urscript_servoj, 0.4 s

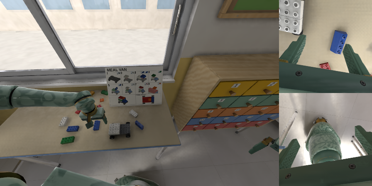R joints 107 97 -107 126 -127 110 -136, 295 -440 202, -16 1 -99, -76 -64 12, 110. L joints 94 67 -118 121 -131 75 -124, 371 312 86, 0 -1 -100, -29 96 -1, 74. Torso joints 298. Base. Camera 161 16 615, 68 14 -72, 20 -98 0
servoj([1.8640, 1.7008, -1.8757, 2.1970, -2.2244, 1.9230, -2.3814]) # right
rq_move(0) # right
servoj([1.6357, 1.1726, -2.0562, 2.1204, -2.2811, 1.3030, -2.1725]) # left
rq_move(83) # left
set_torso([0.298])
set_base([0.000, 0.000, 0.0000])

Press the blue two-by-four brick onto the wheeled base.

servoj([1.8638, 1.7001, -1.8758, 2.1971, -2.2253, 1.9234, -2.3807]) # right
servoj([1.6584, 1.4330, -2.0761, 2.0541, -2.2232, 1.2608, -2.5017]) # left
set_base([0.000, 0.000, 0.0001])
